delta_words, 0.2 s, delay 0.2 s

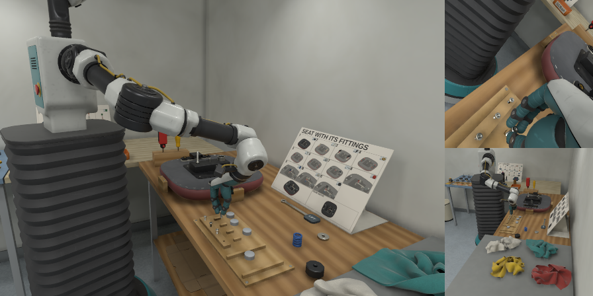R 4 411 794, 1 100 -1, -67 1 74, 3, tips 15 37 124, 24 55 126, 7 55 125, -10 41 61, -22 40 56. Base. Camera 473, 0 26 97, 100 -2 0

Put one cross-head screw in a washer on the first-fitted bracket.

R left 13 up 16 away 96 tipaway 1 close 3t500505499i499498499m500499499r500500500l500500500 B500500500
